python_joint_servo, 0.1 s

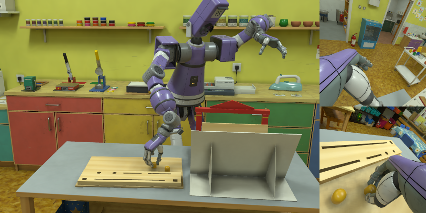R joints 96 35 -122 48 -114 60 -64, 579 -434 35, 2 0 -100, 18 -98 0, 17, tips 15 32 124, 24 64 125, 6 64 125, -10 40 62. L joints 15 121 28 135 68 -64 146, 477 245 513, 64 -40 -65, -53 -85 0, 96, tips 15 12 123, 21 -106 124, 4 -106 125, -13 -107 122. Torso joints 474. Base. Camera 1934 -858 704, -91 30 -27, 32 95 0
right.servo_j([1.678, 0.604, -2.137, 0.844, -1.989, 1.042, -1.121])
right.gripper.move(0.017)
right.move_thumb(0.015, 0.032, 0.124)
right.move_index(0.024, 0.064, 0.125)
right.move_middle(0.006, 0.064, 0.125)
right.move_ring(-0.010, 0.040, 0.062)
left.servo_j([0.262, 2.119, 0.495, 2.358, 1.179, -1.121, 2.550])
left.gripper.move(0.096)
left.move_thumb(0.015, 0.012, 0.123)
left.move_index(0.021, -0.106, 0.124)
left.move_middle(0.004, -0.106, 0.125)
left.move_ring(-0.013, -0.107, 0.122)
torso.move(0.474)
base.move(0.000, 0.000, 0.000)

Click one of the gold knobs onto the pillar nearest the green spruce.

right.servo_j([1.746, 0.648, -2.141, 0.948, -2.003, 1.096, -1.102])
right.gripper.move(0.002)
right.move_thumb(0.016, 0.042, 0.121)
right.move_index(0.023, 0.059, 0.123)
right.move_middle(0.006, 0.058, 0.123)
right.move_ring(-0.010, 0.041, 0.059)
